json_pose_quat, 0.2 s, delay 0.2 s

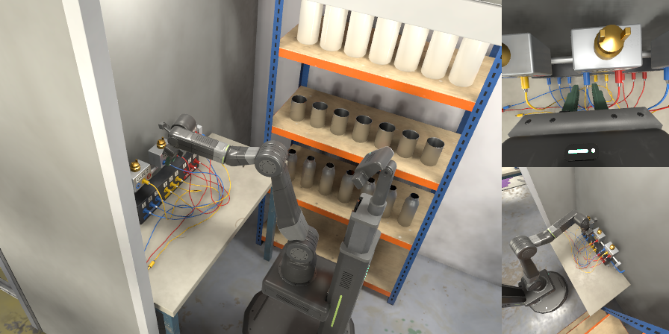R 672 37 1043, 37 1 -93, 2 -100 0, 24. Base. Camera -249 1150 2256, 33 -68 -66, -88 -47 4
{"arm": {"position": [0.672, 0.037, 1.043], "rotation": [0.001, -0.982, -0.009, -0.190], "gripper": 0.024}, "base": [0.000, 0.000, 0.000]}

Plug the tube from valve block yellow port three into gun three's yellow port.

{"arm": {"position": [0.630, 0.087, 1.078], "rotation": [0.024, -0.973, -0.127, -0.189]}}
